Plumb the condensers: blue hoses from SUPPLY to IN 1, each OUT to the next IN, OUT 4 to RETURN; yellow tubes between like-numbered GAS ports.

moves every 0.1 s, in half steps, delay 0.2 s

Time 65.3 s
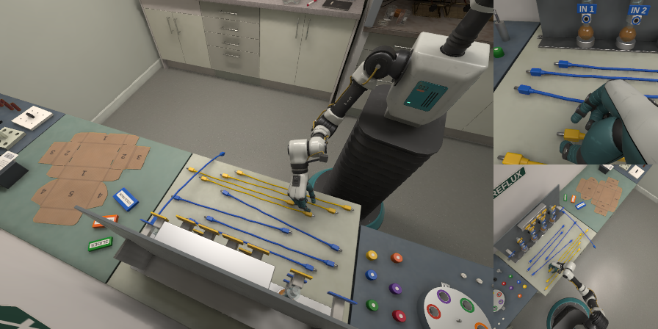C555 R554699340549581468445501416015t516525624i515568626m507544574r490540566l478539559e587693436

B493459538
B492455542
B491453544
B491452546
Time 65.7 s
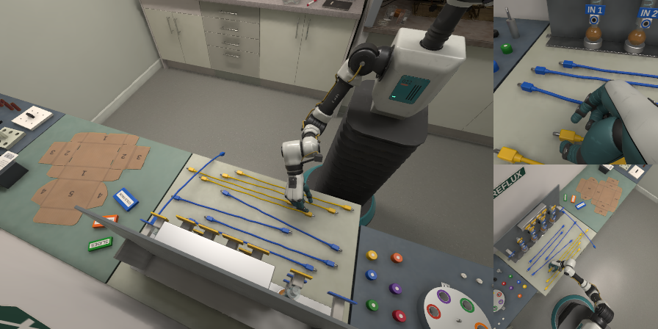C555 R552699340552581474454501411015t516525624i515568626m507544574r490540566l478539559e574693439

B491451547
B491450547
B491450547
B492452545
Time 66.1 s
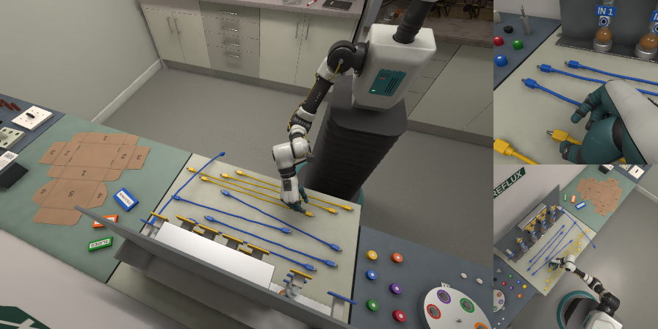C555 R548699339555581481467501406015t516525624i515568626m507544574r490540566l478539559e558693440

B492454543
B492457541
B492461537
B493465533
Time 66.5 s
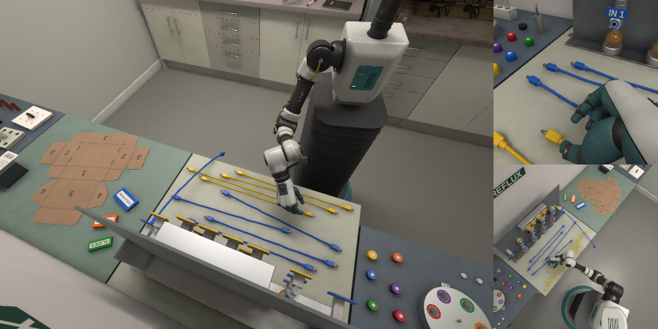C555 R545699338557581489480501402015t516525624i515568626m507544574r490540566l478539559e541693439

B494470529
B495475524
B496481519
B497487513
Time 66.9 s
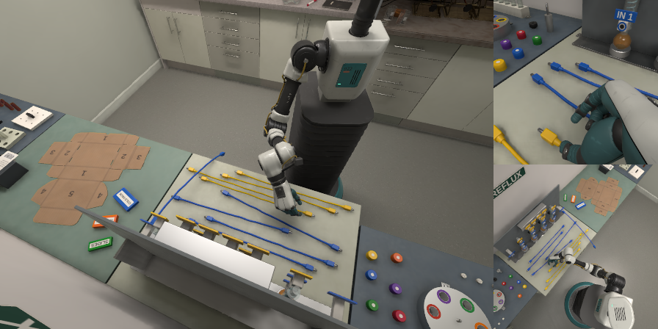C555 R543699337558581494489501401015t516525624i515568626m507544574r490540566l478539559e529693437

B499493507
hold
hold
hold
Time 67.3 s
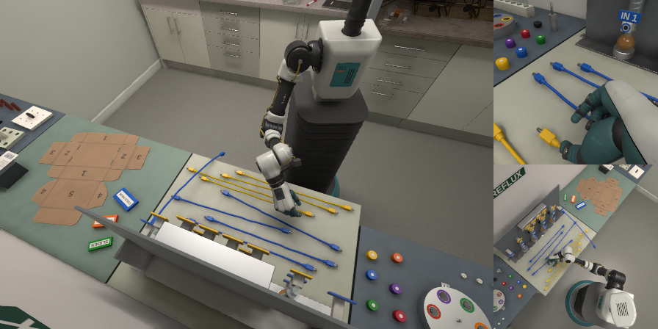C555 R543699337558581496493501400015t516525624i515568626m507544574r490540566l478539559e524693436

hold
hold
R483498499500506500500
R464498493501512498500
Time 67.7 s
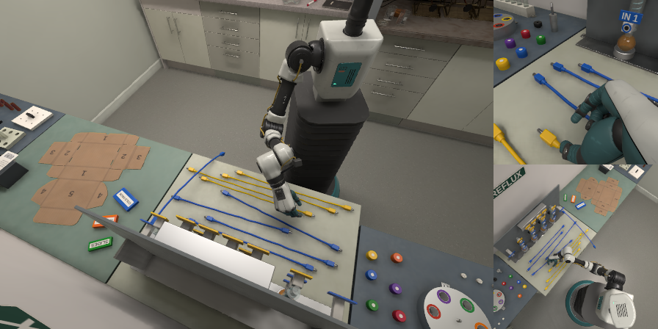C555 R543699336558581496493501400015t516525624i515568626m507544574r490540566l478539559e524693436

R439498480500520496500
R423498466498526495500
R420498463496528494500
R432496466496524494500
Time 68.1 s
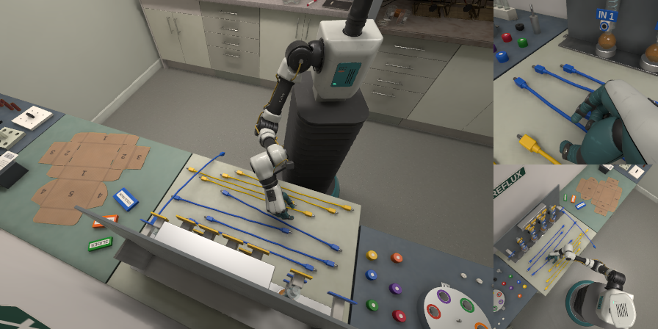C555 R533699333559580490482501402015t516525624i515568626m507544574r490540566l478539559e518691437

R451496476496518494500
R471496487497512497500
R489498495t499500500
hold
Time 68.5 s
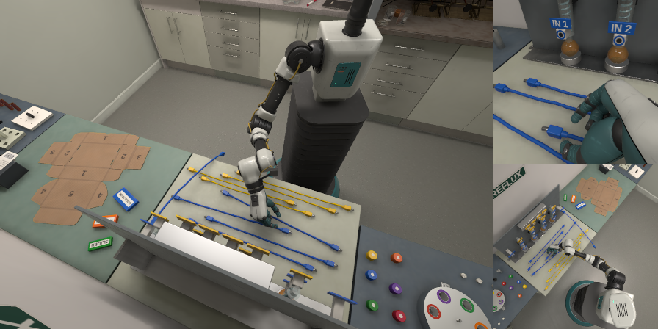C555 R520699326561577479467500406015t516525624i515568626m507544574r490540566l478539559e510687436

hold
hold
R513506495496498500500
R528516486492498499500i500499500
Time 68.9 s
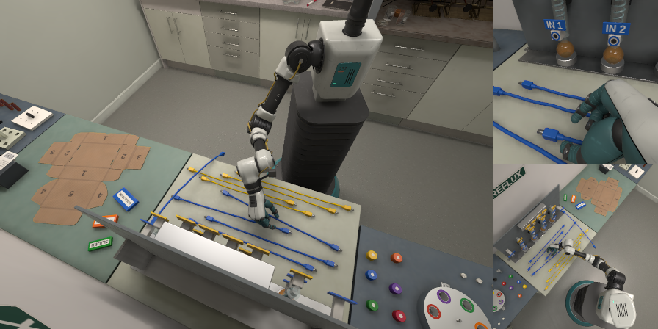C555 R519699325561576478466500406015t515525624i515568626m507544574r490540566l478539559e510687436

R539526482492498499500t500501500
R540528483494498499500
R529528489
R515526496498500499500
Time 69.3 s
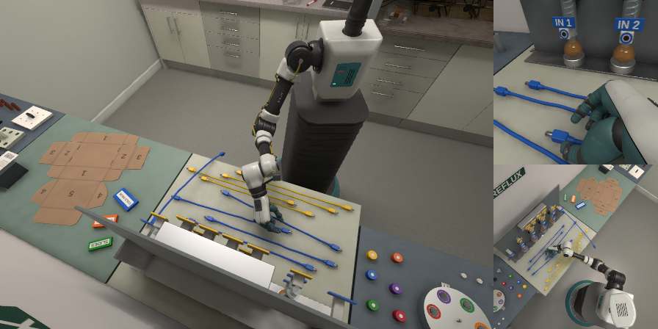C555 R524704322561575475467496406015t515526624i515567626m507544574r490540566l478539559e515689434

R504520500
R502514501
R502508501
R504504502t500504500i500494500
